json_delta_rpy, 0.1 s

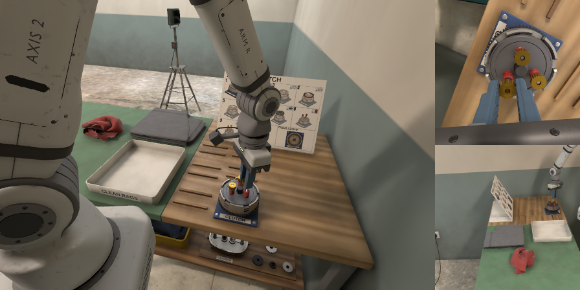R 233 -356 949, 0 0 -100, 97 24 0, 19. Base. Camera -155 -242 1333, 82 -7 -57, -7 -100 3

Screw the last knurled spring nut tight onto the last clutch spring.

{"arm": {"position": {"x": 0.4, "y": -1.0, "z": -3.0}, "grip": 0.00}}
